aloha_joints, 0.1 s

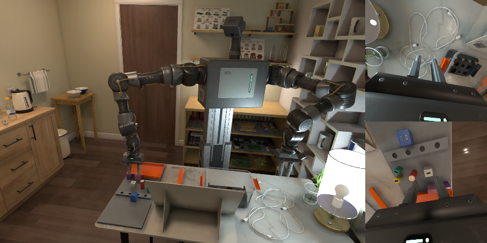R joints 53 87 -123 104 -21 -15 -65, 170 -580 115, -1 0 -100, -30 -96 0, 41. L joints 87 23 -118 111 -60 -17 -18, 448 158 233, 8 -5 -100, -23 -97 3, 26. Torso joints 922. Base. Camera 1248 -516 838, -92 18 -36, 18 98 3
[1.519, 0.395, -2.063, 1.945, -1.048, -0.303, -0.305, 0.24, 0.918, 1.515, -2.144, 1.814, -0.364, -0.262, -1.140, 0.37, 0.922, 0.000, 0.000, 0.000]

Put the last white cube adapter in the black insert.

[1.518, 0.396, -2.064, 1.947, -1.047, -0.305, -0.306, 0.24, 0.869, 1.464, -2.165, 1.745, -0.291, -0.239, -1.138, 0.37, 0.923, 0.000, 0.000, 0.000]
